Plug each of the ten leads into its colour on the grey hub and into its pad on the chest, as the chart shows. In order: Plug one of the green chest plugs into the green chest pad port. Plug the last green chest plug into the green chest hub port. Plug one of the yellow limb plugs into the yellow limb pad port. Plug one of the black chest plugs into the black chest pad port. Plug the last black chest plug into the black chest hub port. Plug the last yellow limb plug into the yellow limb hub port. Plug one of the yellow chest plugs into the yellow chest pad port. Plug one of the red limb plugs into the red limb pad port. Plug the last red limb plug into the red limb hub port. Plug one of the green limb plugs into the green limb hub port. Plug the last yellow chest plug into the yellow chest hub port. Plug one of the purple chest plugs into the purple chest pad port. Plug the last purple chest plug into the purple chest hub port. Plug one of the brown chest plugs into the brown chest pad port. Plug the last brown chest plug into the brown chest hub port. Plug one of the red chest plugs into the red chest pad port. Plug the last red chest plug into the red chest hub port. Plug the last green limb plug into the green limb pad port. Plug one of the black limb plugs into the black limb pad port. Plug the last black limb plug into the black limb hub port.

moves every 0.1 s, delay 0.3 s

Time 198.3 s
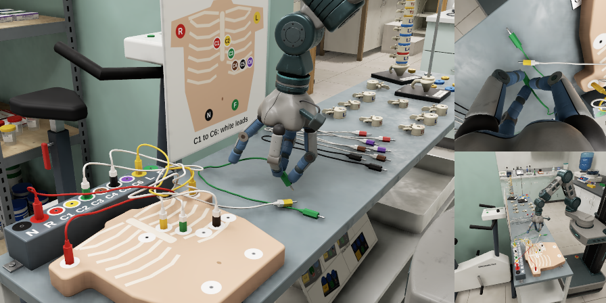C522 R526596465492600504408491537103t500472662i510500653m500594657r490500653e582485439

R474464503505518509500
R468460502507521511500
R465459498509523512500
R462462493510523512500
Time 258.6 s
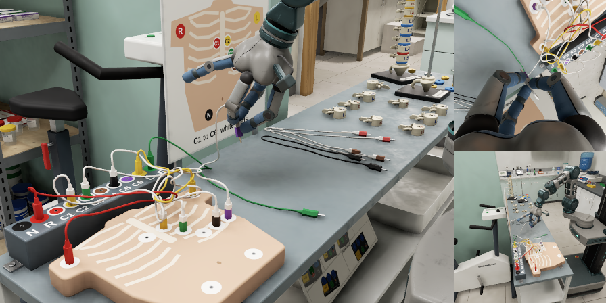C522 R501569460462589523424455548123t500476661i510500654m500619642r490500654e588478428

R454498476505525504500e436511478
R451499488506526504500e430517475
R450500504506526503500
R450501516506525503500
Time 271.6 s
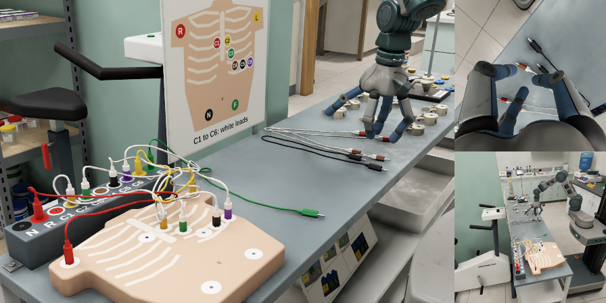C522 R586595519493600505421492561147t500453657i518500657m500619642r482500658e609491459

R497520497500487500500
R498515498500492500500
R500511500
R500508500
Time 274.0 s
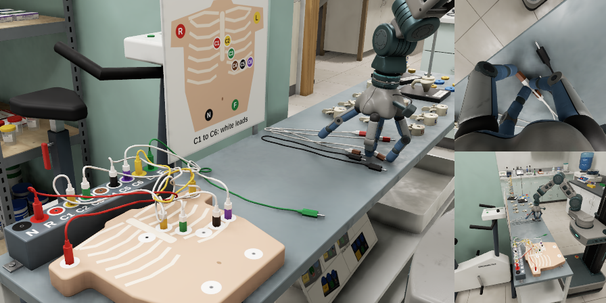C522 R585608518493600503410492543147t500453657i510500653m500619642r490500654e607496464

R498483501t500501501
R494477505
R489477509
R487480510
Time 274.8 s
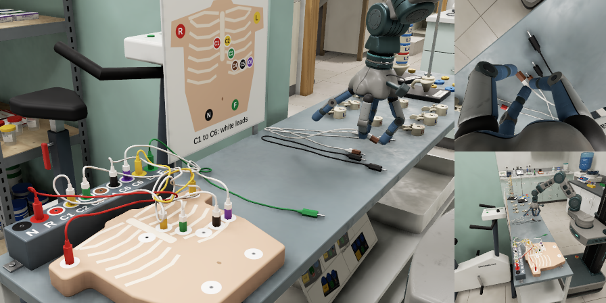C522 R580596522492600503410492543146t500453658i510500653m500619642r490500654e605493462

hold
Rt500512502
hold
R500500500t500512502
Rt500514500
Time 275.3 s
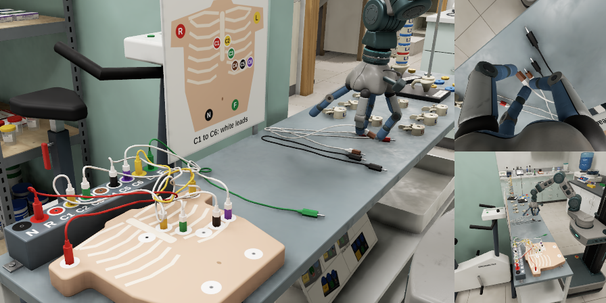C522 R579595522492600503410492543146t500454658i510500653m500619642r490500654e605493462

Rt500514499
Rt500517497
Rt500519494
hold
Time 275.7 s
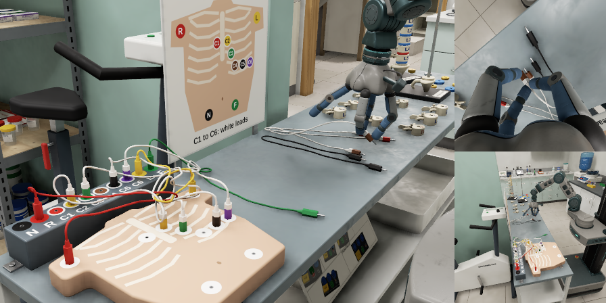C522 R579595522492600503410492543131t500469661i510500653m500619642r490500654e605493462

hold
Rt500491501
Rt500485502
Rt500485502
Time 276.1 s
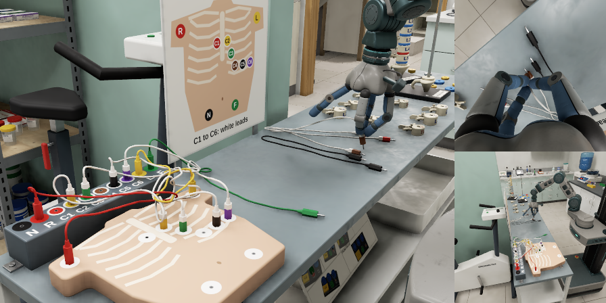C522 R579595522492600503410492543113t500487656i510500653m500619642r490500654e605493462

Rt500493501
Rt500503500
Rt500507500
hold
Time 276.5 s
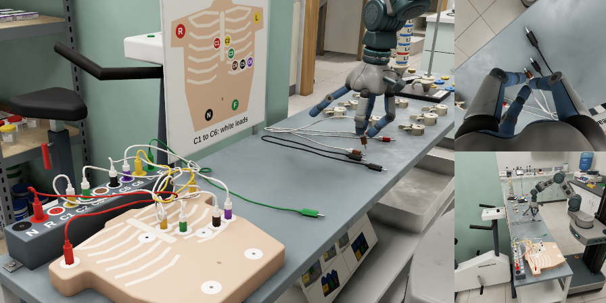C522 R579595522492600503410492543127t500473658i510500653m500619642r490500654e605493462

hold
hold
hold
hold
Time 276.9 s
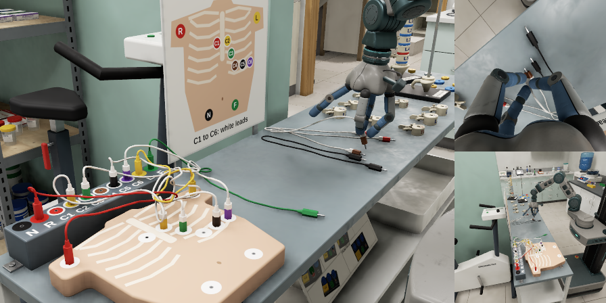C522 R579595522492600503410492543121t500478658i510500653m500619642r490500654e605493462

hold
hold
hold
hold
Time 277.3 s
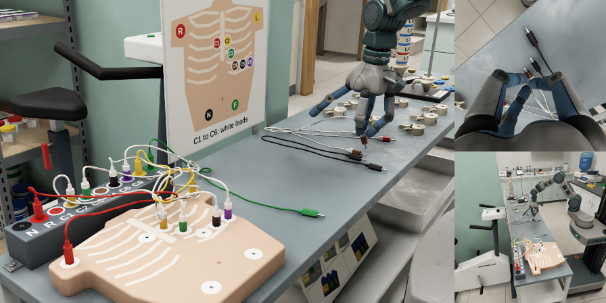C522 R579595522492600503410492543121t500479658i510500653m500619642r490500654e605493462

hold
hold
hold
hold
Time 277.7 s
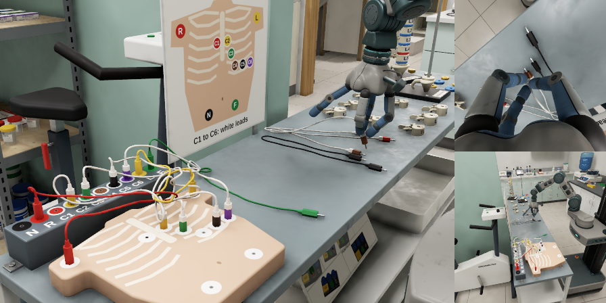C522 R579595522492600503410492543121t500479658i510500653m500619642r490500654e605493462

hold
hold
hold
hold
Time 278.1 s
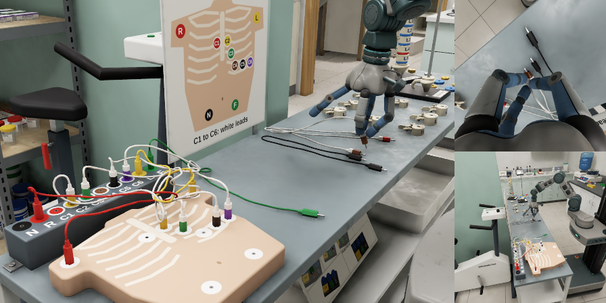C522 R579595522492600503410492543121t500479658i510500653m500619642r490500654e605493462

hold
hold
hold
hold
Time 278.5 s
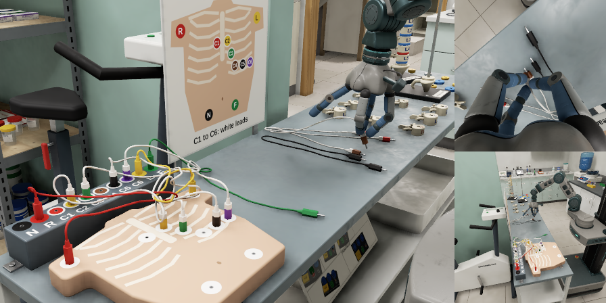C522 R579595522492600503410492543121t500479658i510500653m500619642r490500654e605493462

hold
hold
hold
hold
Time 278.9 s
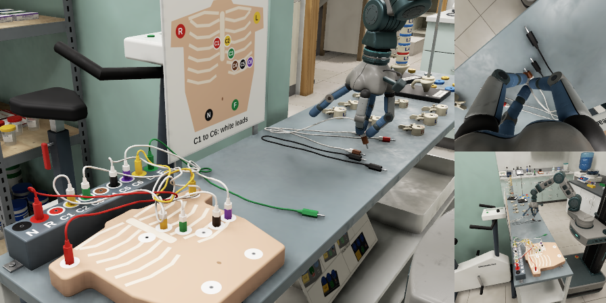C522 R579595522492600503410492543121t500479658i510500653m500619642r490500654e605493462

hold
hold
hold
hold
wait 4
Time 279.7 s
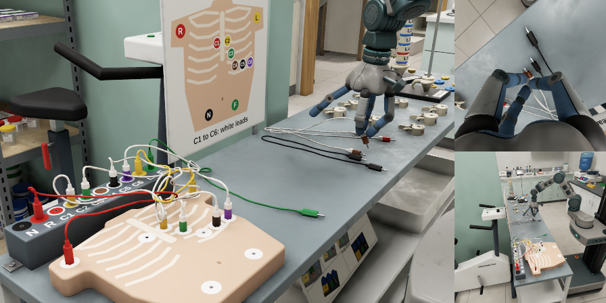C522 R579595522492600503410492543121t500479658i510500653m500619642r490500654e605493462

hold
hold
hold
hold
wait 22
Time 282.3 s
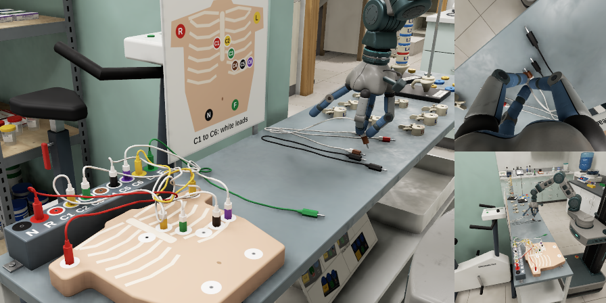C522 R579595522492600503410492543121t500479658i510500653m500619642r490500654e605493462

hold
hold
hold
hold
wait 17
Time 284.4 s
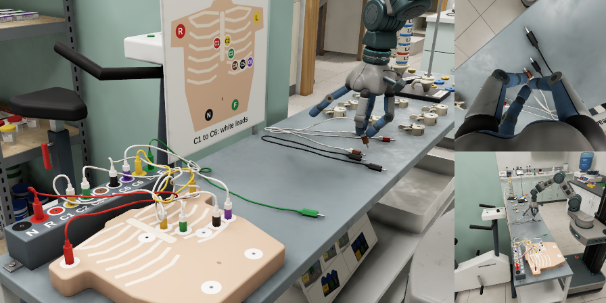C522 R579595522492600503410492543121t500479658i510500653m500619642r490500654e605493462

hold
hold
hold
hold
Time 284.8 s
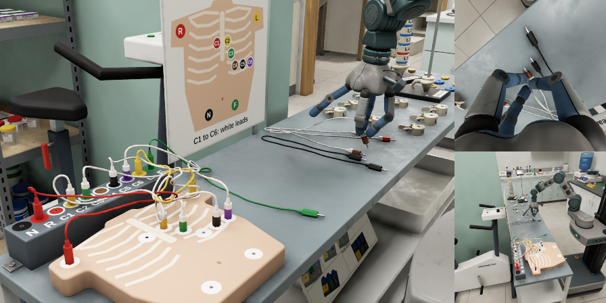C522 R579595522492600503410492543121t500479658i510500653m500619642r490500654e605493462

hold
hold
hold
hold
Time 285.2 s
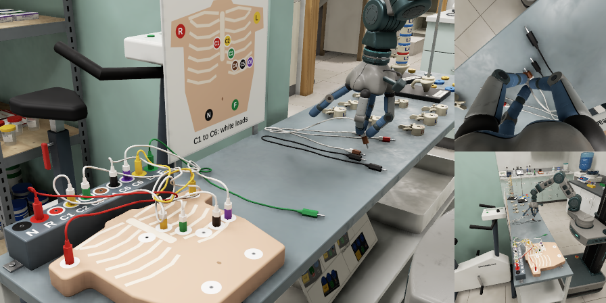C522 R579595522492600503410492543121t500479658i510500653m500619642r490500654e605493462

hold
hold
hold
hold
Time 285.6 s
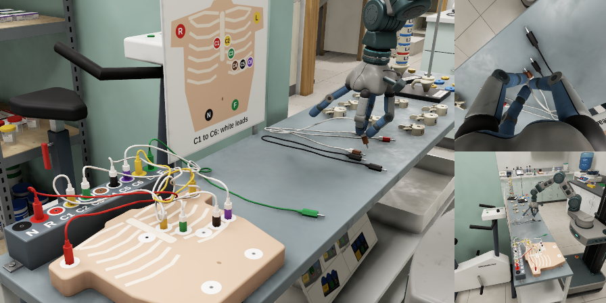C522 R579595522492600503410492543121t500479658i510500653m500619642r490500654e605493462

hold
hold
hold
hold
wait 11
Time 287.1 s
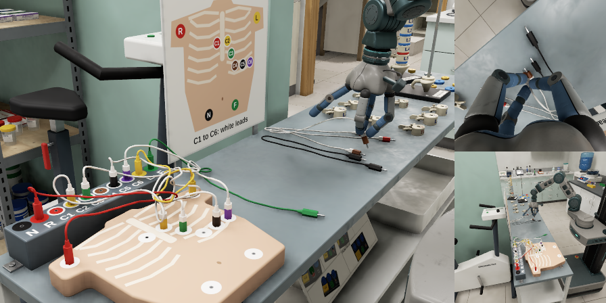C522 R579595522492600503410492543121t500479658i510500653m500619642r490500654e605493462

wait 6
R506495489501498501500
R512489476502497502500
R516482465502496503500
R514478460501496504500e526481459
R504472460501495505500
R494467461502494505500
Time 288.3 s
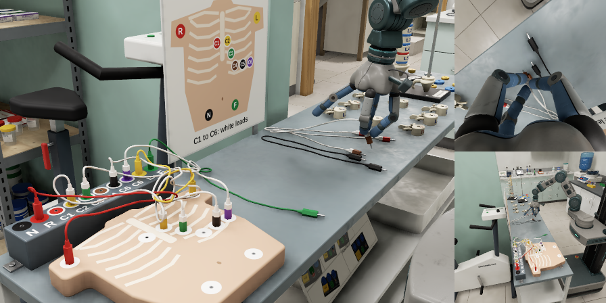C522 R583592516490599505409489541121t500479658i510500653m500619642r490500654e610487453

R479466465502494505500
R469469469501495505500
R463476469501495505500
R459483467501494505500
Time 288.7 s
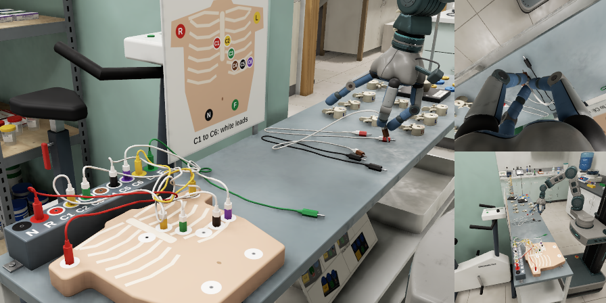C522 R583580499483598508407482533121t500479658i510500653m500619642r490500654e618480435

R457490465501494505500
R457496464500495505500
R457498464501495505500
R458498465501495505500
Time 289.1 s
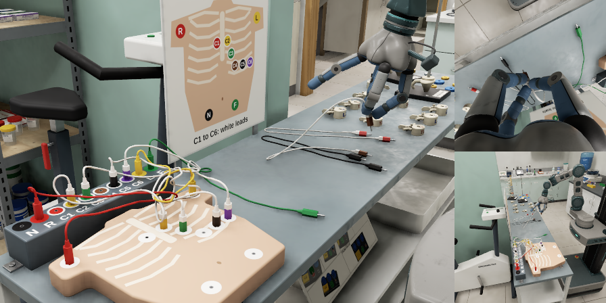C522 R567571486476597509407474525121t500479658i510500653m500619642r490500654e619478425

R458498465501495505500
R458498465500495505500
R458498464501494505500
R458498464501494506500
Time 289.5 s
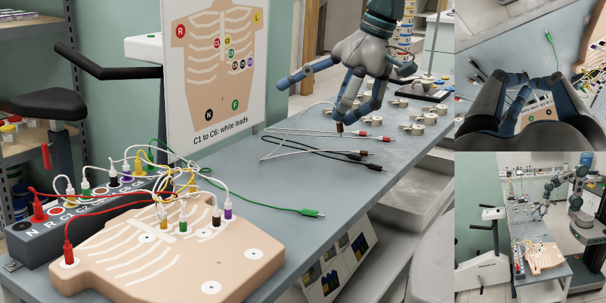C522 R549570470469595508407468519121t500479658i510500653m500619642r490500654e618478421

R458498464500495506500
R458498465500495505500
R458498465501495505500
R458498465501495505500
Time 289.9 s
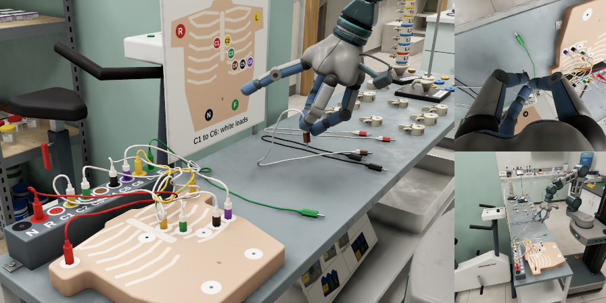C522 R531569455461592507409460511121t500479658i510500653m500619642r490500654e615478423

R458498464500495505500
R458499465500495505500
R459503466501494506500
R461508468501494506500
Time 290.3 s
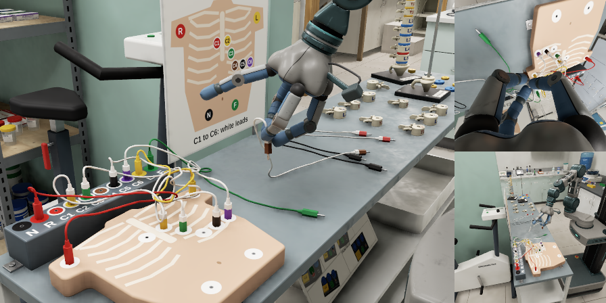C522 R514568439455589505411454504121t500479658i510500653m500619642r490500654e605478426

R471516475500496504500
R481523484500498503500
R490528492e475505498
R495530496e478507498
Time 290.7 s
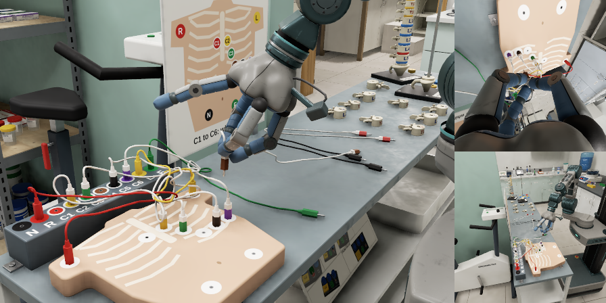C522 R497570425448585501415448497121t500479658i510500653m500619642r490500654e591478426

R499529499
R500525500
R501516501
hold
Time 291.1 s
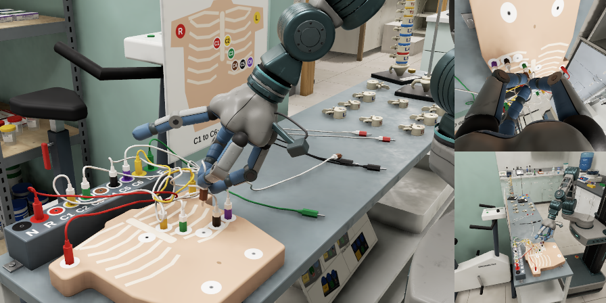C522 R492582421446584501416447496121t500479658i510500653m500619642r490500654e581480425

hold
hold
hold
hold
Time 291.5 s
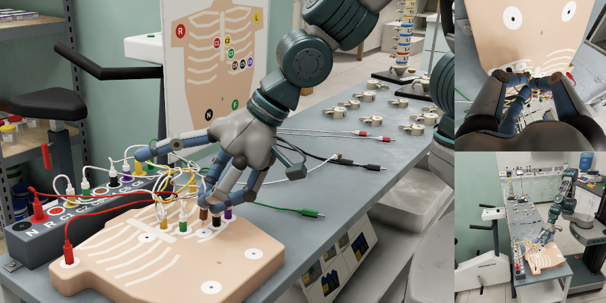C522 R493588421446584501416446496121t500479658i510500653m500619642r490500654e578481425

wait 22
R498504500500500495500e486496499
R497507500500500491500
R496508499500500493500
R499506499500501496500
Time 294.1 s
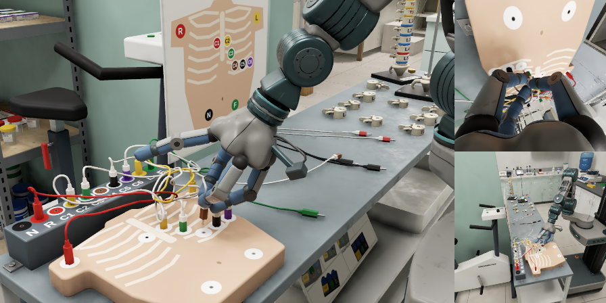C522 R493588422447585501415447496121t500479658i510500653m500619642r490500654e576480425

R501505500
R500506500
R500506500
R501505500
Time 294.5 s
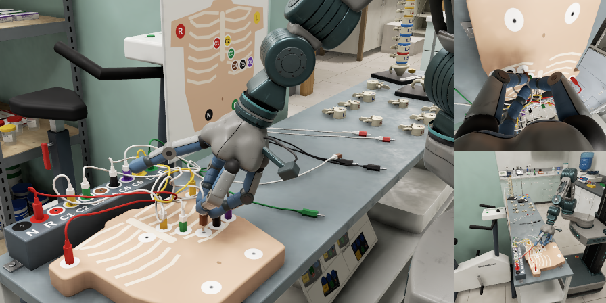C522 R492591421455589501411455497121t500479658i510500653m500619642r490500654e571481424

R501504500
hold
Rt500501499
hold
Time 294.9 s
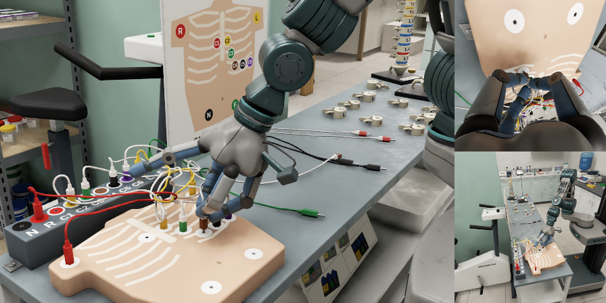C522 R492593421455589501411455497121t500479658i510500653m500619642r490500653e569481424

R500502500500500499500
R500503500500500495500t500501500
R500503501500500490500t500502500
R499504501500500488500t500501500
R499505500500500489500
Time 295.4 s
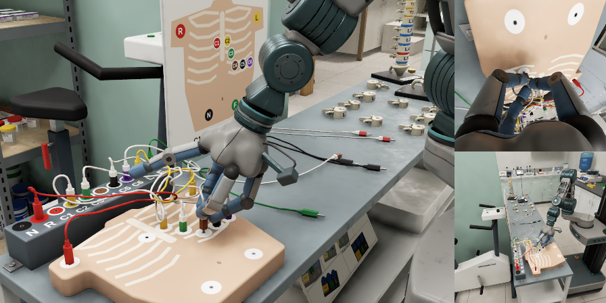C522 R492593421456590501410456497120t500479657i510500653m500619642r490500653e568481424

R499507500500500493500
R500510500
R500513501
R500515501
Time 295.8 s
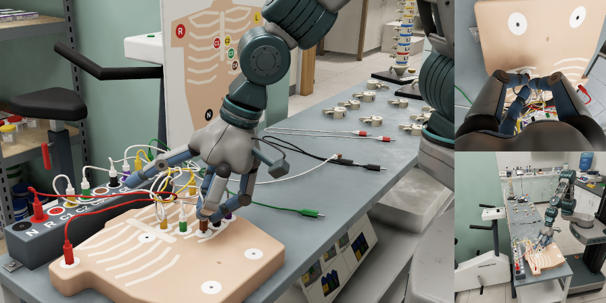C522 R491594421469595501405469496119t500480657i510500653m500619642r490500653e563482424

R501511501i493500496
R502510501t500499500
R502505501r509500495
R503500501r509500496
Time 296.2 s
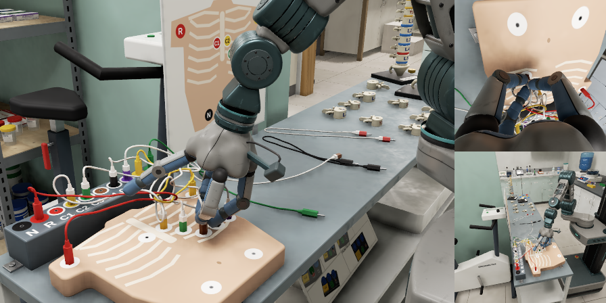C522 R491596421470595501405470496119t500480657i509500651m500619642r489500653e561483423

R503499500
R502500500
hold
hold
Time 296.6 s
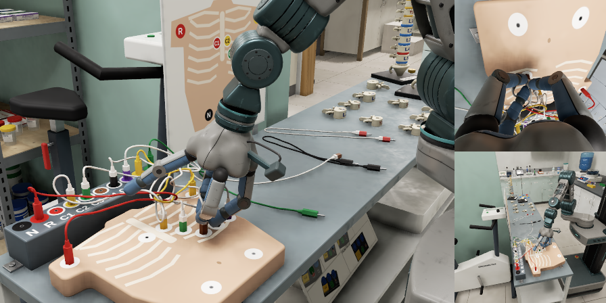C522 R491595421470595501405470496120t500479657i510500652m500619642r490500653e563483424

Rt500489499i506500500r494500500
hold
Rt500487500i506500500r494500500
Rt500484501i507500500r494500499
Rt500484501i505500503r495500502
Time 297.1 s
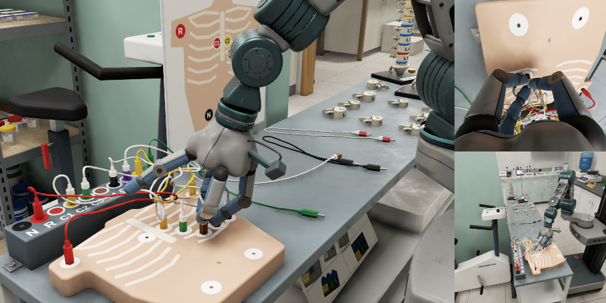C522 R492595421470596501405471496125t500474657i512500652m500619642r488500653e562483424

Ri501500502r499500502
Ri497500501r503500501
Ri497500501r502500501
Ri498500502r500500502
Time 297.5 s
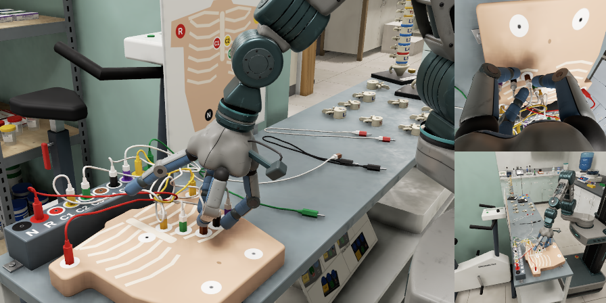C522 R492595421471596501404471496144t500456658i519500654m500619642r482500653e562482423

Ri500500502
Ri501500502r498500503
hold
R500498500i501500501
R500487500r499500501
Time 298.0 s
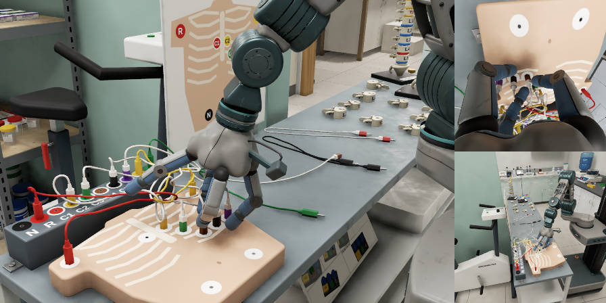C522 R492595421471596502404471496147t500453658i517500657m500619642r483500656e562482424

R500474500
R500463501
R502459503
R509463513500497499500
R519472525500494498500
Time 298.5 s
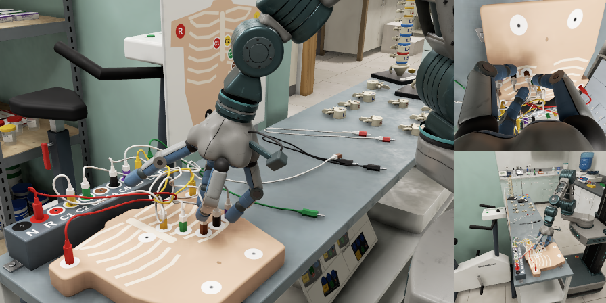C522 R492588421471596501404471496147t500453658i518500657m500619642r482500657e569480424

R527484536500492497500
R531495541500490497500
R533500542500489497500
R534500543500490497500
